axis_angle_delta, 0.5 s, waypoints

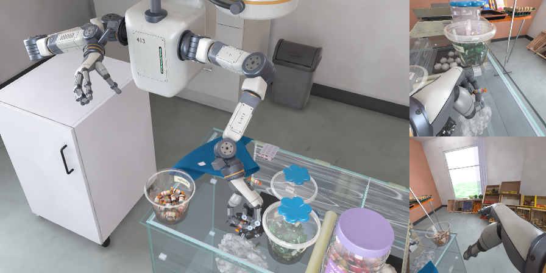R 425 54 248, 31 71 -63, 94 -12 32, 96, tips 15 -12 123, 21 106 124, 4 106 125, -13 107 122, -28 104 102. L 503 534 -2, 57 1 -82, 4 -100 1, 1, tips 18 -34 106, 19 -56 108, 6 -44 70, -10 -40 62, -21 -39 56. Camera 1173 754 910, -69 -34 -64, -45 89 1

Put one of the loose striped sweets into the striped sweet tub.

right position: 0.0 0.0 0.0
left position: 0.6 -2.6 6.6; rotation: 0.00 0.08 -1.00 9.1; gripper: 0.0; thumb: -0.1 -0.1 -0.1; index: 0.0 0.3 -0.2; middle: 0.0 0.0 -0.5; ring: 0.0 -0.1 -0.3; little: 0.0 0.0 -0.2
